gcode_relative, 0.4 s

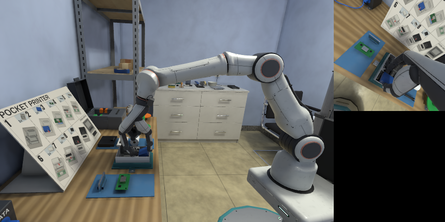R 686 -144 52, -37 5 -93, 92 -15 -37, 35, tips 21 38 177, 33 94 178, 9 94 178, -15 60 79, -31 60 72. Camera 741 499 426, -22 -93 -30, -98 22 4

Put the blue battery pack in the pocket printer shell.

G91 G1 X0.2 Y0.4 Z1.3 A0.0 B0.0 C0.0 S32.8
M100 (thumb) -1.0 -10.0 2.3
M100 (index) 0.2 5.2 1.1
M100 (middle) -0.4 4.6 1.8
